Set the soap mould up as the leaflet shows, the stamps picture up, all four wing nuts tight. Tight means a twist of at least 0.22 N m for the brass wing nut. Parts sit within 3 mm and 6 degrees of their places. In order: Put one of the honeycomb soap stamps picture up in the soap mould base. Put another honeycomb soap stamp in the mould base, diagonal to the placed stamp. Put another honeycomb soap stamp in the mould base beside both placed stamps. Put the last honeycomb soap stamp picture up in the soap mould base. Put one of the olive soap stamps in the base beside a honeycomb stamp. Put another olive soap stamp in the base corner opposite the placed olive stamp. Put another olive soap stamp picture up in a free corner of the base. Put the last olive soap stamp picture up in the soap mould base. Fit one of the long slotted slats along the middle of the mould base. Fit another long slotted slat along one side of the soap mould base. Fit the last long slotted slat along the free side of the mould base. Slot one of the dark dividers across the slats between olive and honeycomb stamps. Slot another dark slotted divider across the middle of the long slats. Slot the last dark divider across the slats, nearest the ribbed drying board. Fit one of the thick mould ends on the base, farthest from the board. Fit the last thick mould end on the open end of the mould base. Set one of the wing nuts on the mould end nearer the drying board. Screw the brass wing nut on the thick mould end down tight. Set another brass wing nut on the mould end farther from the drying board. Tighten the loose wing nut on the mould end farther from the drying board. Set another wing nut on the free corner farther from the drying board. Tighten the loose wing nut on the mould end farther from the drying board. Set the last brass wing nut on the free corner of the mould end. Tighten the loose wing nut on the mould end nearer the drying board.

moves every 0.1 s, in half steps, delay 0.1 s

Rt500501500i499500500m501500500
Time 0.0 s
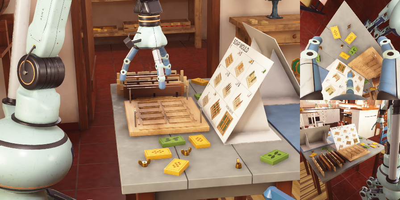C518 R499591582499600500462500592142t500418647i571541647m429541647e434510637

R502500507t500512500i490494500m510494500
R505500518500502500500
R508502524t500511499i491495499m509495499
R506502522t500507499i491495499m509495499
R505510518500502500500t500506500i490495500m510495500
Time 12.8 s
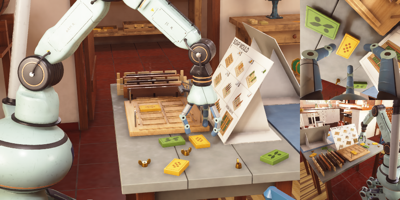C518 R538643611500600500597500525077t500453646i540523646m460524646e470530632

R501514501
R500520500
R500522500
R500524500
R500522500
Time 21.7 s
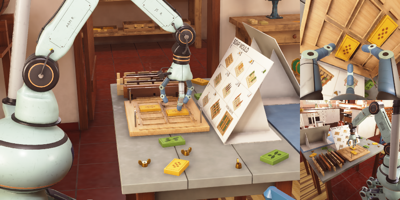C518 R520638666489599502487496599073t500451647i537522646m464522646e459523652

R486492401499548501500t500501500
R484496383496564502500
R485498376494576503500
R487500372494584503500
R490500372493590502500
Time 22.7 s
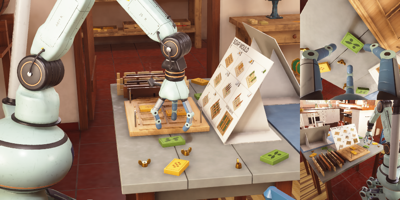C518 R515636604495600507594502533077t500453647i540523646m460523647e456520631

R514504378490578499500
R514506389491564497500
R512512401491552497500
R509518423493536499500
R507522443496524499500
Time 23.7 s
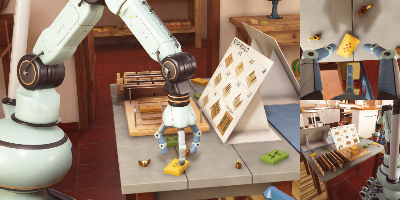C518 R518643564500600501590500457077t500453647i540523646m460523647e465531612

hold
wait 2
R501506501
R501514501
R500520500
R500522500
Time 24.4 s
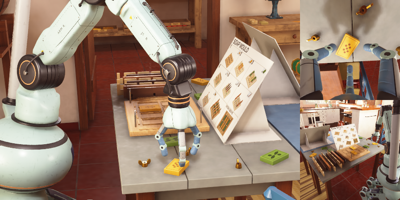C518 R518644564500600500590500457077t500453647i540523646m460523647e465531612

R500524500
R500522500
R500518500
R500514500m501500500
R500510500t500504499i495497499m505497499
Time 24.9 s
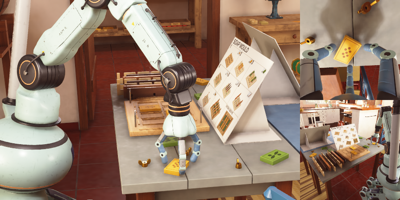C518 R518650564500600500590500457077t500453647i540523646m460523647e467534610

R500506500t500505500i496498500m504498500
Rt500505500i496498500m504497500
Rt500505500i496498500m504498500
Rt500505500i496498500m504498500
Rt500501500i496498500m504498500
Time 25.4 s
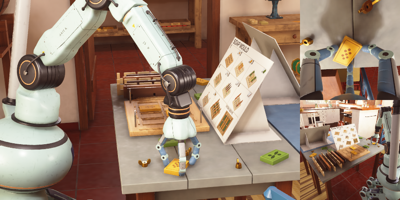C518 R518652564500600500590500457067t500459646i536521646m464521647e468534610

Rt500499500i501500500m504497500
Rm504497500
Rt500502500i500499500m501499500
Rt500507499i493495499m505497499
Rt500512498i487492497m509494497
Rt500513497i486491496m513491495
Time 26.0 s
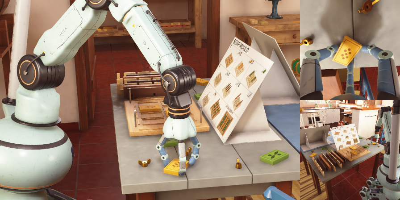C518 R518651564500600500590500457062t500459647i534520646m468519647e468534610

Ri490493497m511491496
Rt500515496i494492498m508490497
Rt500514497i497491499m503490499
Ri498490499m502490499
R500498500
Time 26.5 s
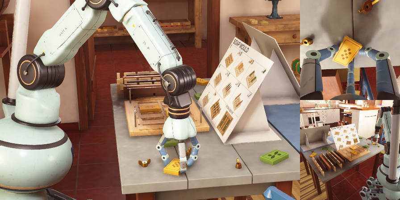C518 R518651564500600500590500457050t500460647i525518645m477518645e468534610

R500482503499498501500i499489498m501489498
R499466510500494500500
R494458530500484500500
R487460551500474500500i500489498m500489498
R482466580500458500500
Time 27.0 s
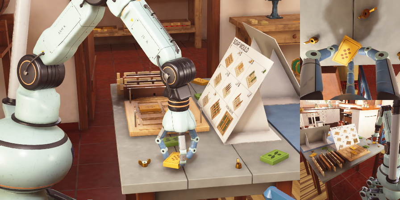C518 R518646567500600500593500462050t500459647i525517645m476517645e465530613

R479474601500442500500i501489498m499489498
R475482614499430501500
R472486620500424503500
R473490624501416501500
R473496621501414501500
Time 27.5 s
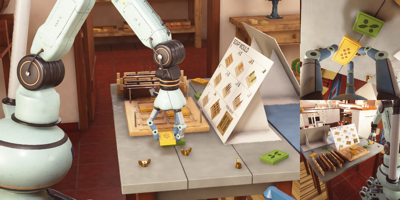C518 R512639594500600499599500517051t500458647i525516645m476516645e455520629

R472498622501412501500
R472498625501410501500
R473500624501412501500
R473502621501416501500
R475502619503422500500
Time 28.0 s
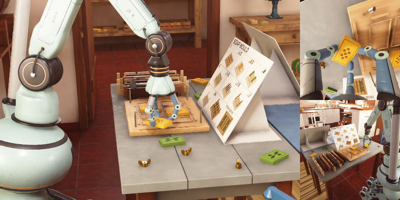C518 R505638628500600499554501584051t500458647i525516645m476516645e445514642

R475502617503428500500
R479504601501444501500
R481506590501456501500
R485508571503470500500t500516496i501491499m498491499
R489508555503482500500
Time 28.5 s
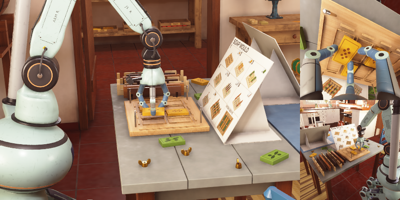C518 R499640657500600499497501600051t500458647i525516645m476515645e441512649

R494512533
R499514516501498501500
R500510506
hold
hold
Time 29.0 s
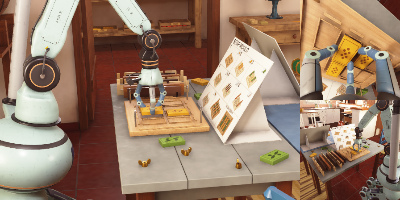C518 R497642665500600500488500599051t500458647i525516645m476516645e442513651

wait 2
R499500501
R500502506494498500500
R500504506493496502500
R500506503
R500508500
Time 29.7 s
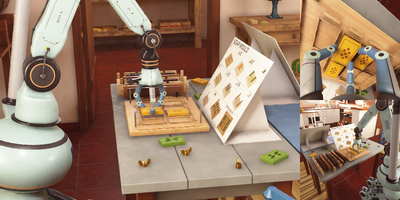C518 R497643666500600497487502599051t500458647i525516645m476516645e443514652

R500508500
R500510500
R500510500
R500506500
hold
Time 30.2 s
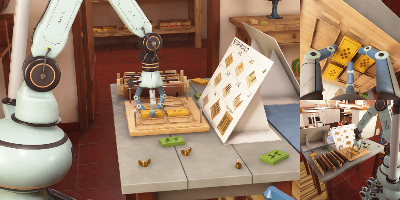C518 R497646666499600497486503599051t500458647i525516645m476516645e445515652

hold
Rt500509499i500496500m500496500
Rt500501500i500499500m501500500
Rt500498500i502501500m498501500
Rt500496500i504502500m496502500
Rt500496500i505502500m495502500
R501500499
Rt500499499m497501500
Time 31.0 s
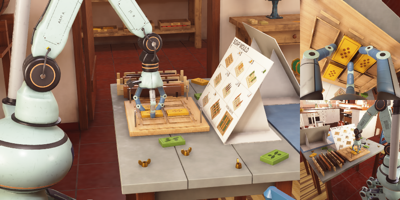C518 R497646666499600497486503599059t500453647i529518645m473517645e445515652

Rt500503500
Rt500504500
hold
hold
hold
R500492500
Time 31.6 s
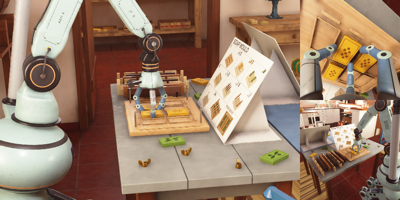C518 R497646666499600497486503599059t500456647i530518645m471518645e445515652

R500480497
R499462499500502500500
R499446501500506500500t500497500i508504501m491505502
R502440507500518500500i509505501m489505501
R503444514500530500500i509504501m490504501
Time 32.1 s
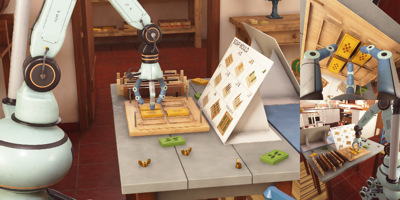C518 R497636666500600497490503599065t500455647i533520646m468520646e439512651

R505454524501536499500
R505464532503538500500t500499499
R507474539503540500500
R508484546501544501500
R511492561503550500500
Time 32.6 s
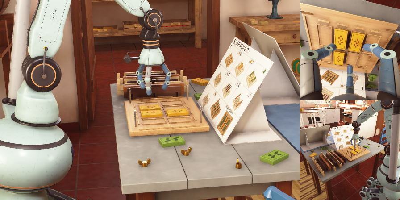C518 R499626674500600498526502597076t500453646i540523646m460523646e434510650

R512498569503550500500
R509500561503540500500
R507500548501528499500
R503500525501516499500
hold
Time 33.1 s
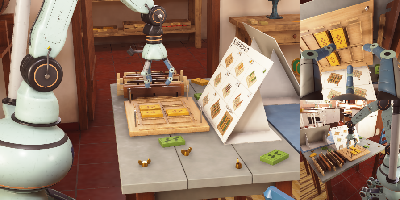C518 R501625689500600499558501581077t500453646i540523646m460523646e439512654

R500500500
hold
hold
B501503498
B503507495
B506512492
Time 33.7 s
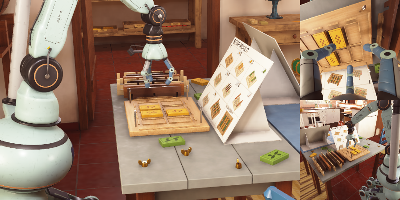C518 R501625689500600500559500580077t500453646i540523646m460523646e439513655

B509517489
B511522485
B512526482
B514529480
R500500503 B516532479
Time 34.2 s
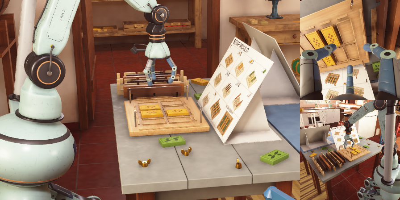C518 R504625696500600500563500578077t500453646i540523646m460523646e440513664

B517534477
B518535476
B518536475
B518537475
B518536475
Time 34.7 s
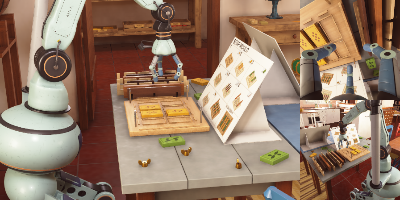C518 R511625709500600500570500572077t500453646i540523646m460523646e444513683

B518535476
B516532478
B515529480
B513527481
B511523484
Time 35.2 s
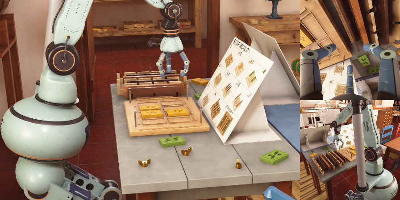C518 R518625720500600500575500566077t500453646i540523646m460523646e450513700

B509518487
B507514490
B505510494
hold
hold
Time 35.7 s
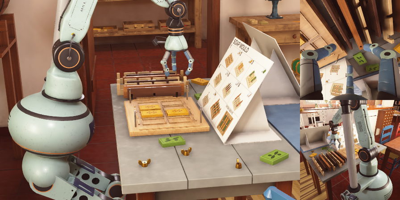C518 R523625727500600500579500562077t500453646i540523646m460523646e453513709

hold
R509500520
R522500543
R533502564
R542500581
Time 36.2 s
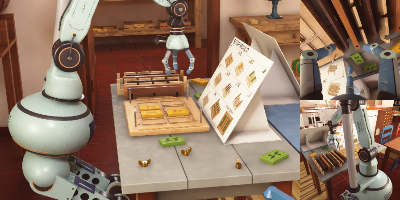C518 R525625731500600500579500562077t500453646i540523646m460523646e455514711

R551500598
R556500606
R557502609
R554504603
R549508594
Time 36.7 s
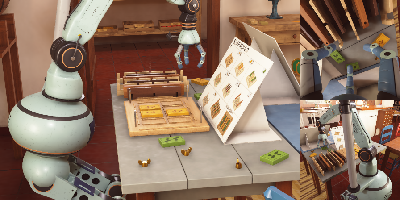C518 R539625757500600499579501562077t500453646i540523646m460523646e469523722

R543514582503500500500
R537520574
R533526564
R530532553
R524538542
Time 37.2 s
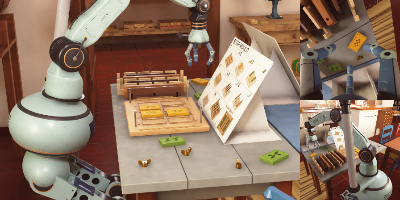C518 R550629779499600500579501562077t500453646i540523646m460523646e481538735

R516544532
R510546521
R506538508
R503528503
R500514500
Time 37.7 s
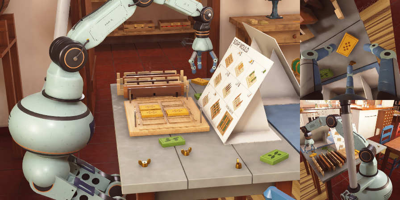C518 R554639786500600500579500562077t500453646i540523646m460523646e486548741

R500504500
hold
hold
hold
R500508497
R498516496
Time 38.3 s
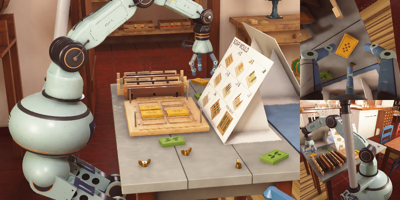C518 R554642787500600500579500562077t500453646i540523646m460523646e487548741

R500522497
R500524500
R500524500
R500524500
R500520500
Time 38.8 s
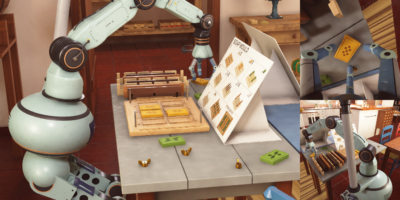C518 R554648786500600500579500562077t500453646i540523646m460523646e488550742

R500516500i499500500
R500510500t500504500i495497500m505497500
Rt500505500i496498500m504498500
R500502500i496498500
Rt500505500i496498500m504498500
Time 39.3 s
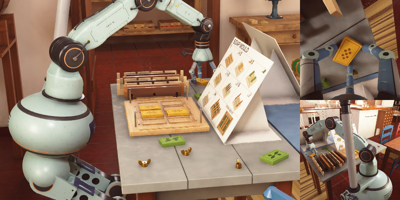C518 R554651786500600500579500562069t500456646i537521646m463521646e489552742

Rt500505500i496498500
Ri496498500m504498500
Rt500499500i496497500m504498500
Ri501500500m503497500
Rm503497500
Rm503497500
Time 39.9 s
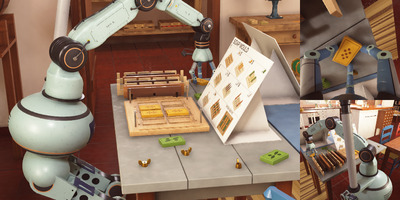C518 R554652786500600500579500562062t500458647i533519647m468519646e489552742

Rm504497500
Rt500503499i496497499m503498499
Rt500508499i490494498m507495498
Rt500513498i485491496m511493496
hold
